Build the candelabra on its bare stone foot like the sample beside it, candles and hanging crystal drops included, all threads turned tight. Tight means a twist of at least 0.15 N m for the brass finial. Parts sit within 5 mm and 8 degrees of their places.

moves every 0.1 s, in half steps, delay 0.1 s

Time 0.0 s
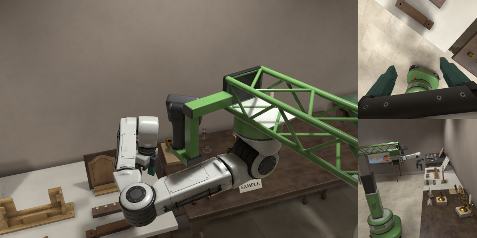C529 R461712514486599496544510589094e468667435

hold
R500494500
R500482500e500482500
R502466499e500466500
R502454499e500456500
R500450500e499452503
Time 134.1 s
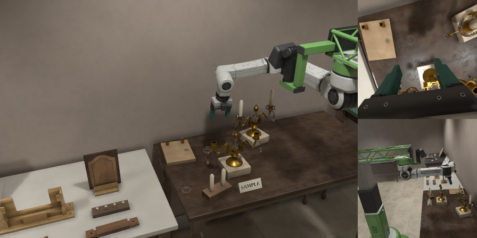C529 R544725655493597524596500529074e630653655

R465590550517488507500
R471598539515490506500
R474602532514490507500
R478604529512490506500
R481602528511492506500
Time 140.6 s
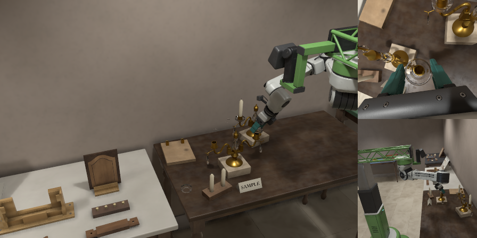C529 R591732637463588530571505571054e679650658

hold
R500510500
R500520500
R500522500
R498520499
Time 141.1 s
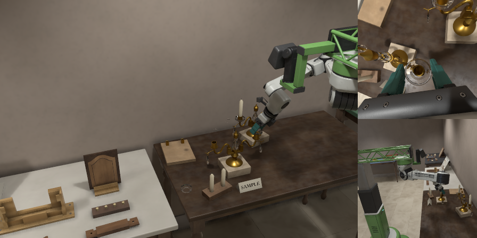C529 R591735637464588529571506571054e679651658

R498522499
R498524499e492510503
R500524500e491512500
R500524500
hold
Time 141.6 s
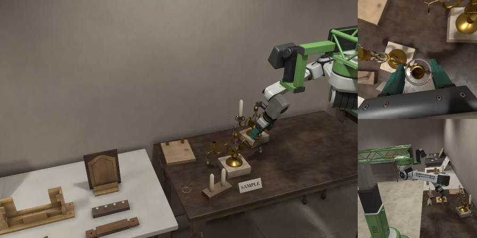C529 R591741637464588529571506571054e677655658

R498502499
hold
R500500500
R500500500500500500511
hold
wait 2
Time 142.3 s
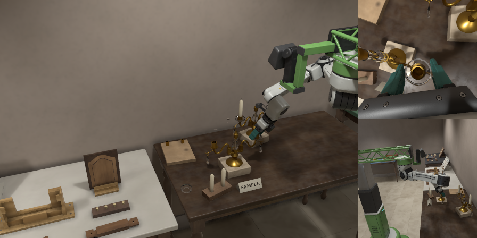C529 R590742637464588529571505571054e677657658

hold
hold
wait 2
R502474501
R503450499
R499446493
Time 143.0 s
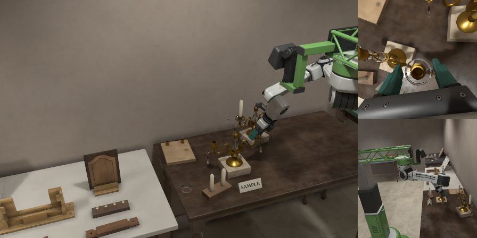C529 R590741637464588529571506571065e678656658

R491456482500498500508
R477470454500494500500e455488508
R463482429501490498500e420502510
R447492411501488498500e392520509
R438498407501488498500e376530503
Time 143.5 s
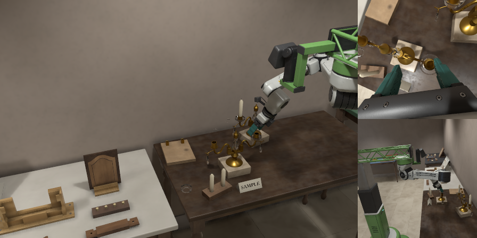C529 R586730628463589528568505574073e669650660

R427498410500488500500e368526490
R419498417502488501500
R412500427503486499500
R408500434501486498500
R403500439500488500500
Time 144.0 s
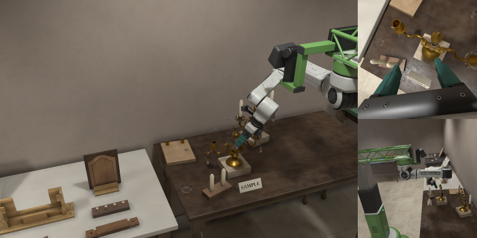C529 R566730605461588525559503581073e635657656

R401502444502488501500
R400512450502486501500e413510455
R399520456500486500500e421510452
R399534465500488500500
R401548473502488501500
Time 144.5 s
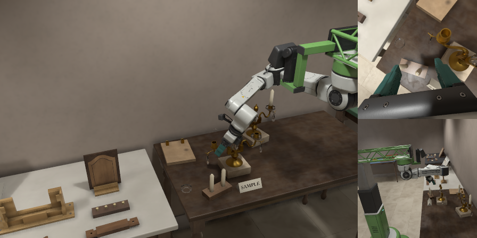C529 R539733591459589521548502587073e609661644

R408562482502488501500
R414572492502488501500
R421580500502490501500
R427586505499490502500
R431586507499492502500
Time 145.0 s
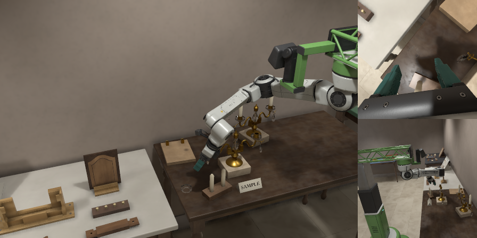C529 R515750586457589518539500592073e596672631

R436582510502492501500
R449566507502492501500
R465546507
R481524506
hold
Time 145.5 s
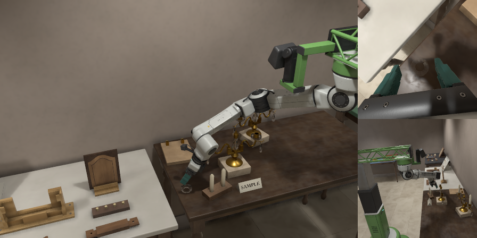C529 R500769587457589515533500594073e589683619

hold
hold
hold
hold
R500520500500498500497
R500542500
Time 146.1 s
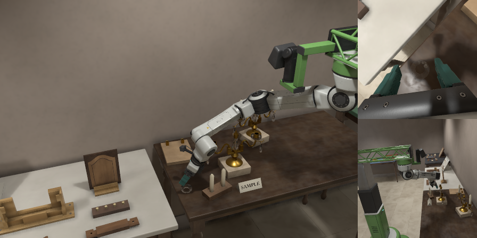C529 R499770588456589515533500594073e589684618

R502554501
R500554500501500503500
R501546498501500503497
R502530501500500500497
R502514501500500500497
